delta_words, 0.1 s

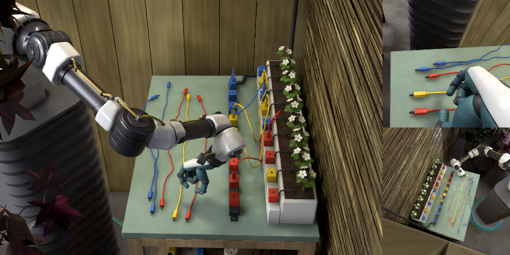R -40 1165 1060, -14 94 -32, -76 10 64, 13, tips 17 27 107, 17 67 108, 6 43 74, -10 40 66, -22 39 59. Base. Camera 1242, -2 65 76, 100 4 0

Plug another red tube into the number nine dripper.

R right 4 down 24 near 19 tipaway 5 ccw 1 tipleft 3 open 1t500500500i500500500m500500500r500500500l500500500 B500500500
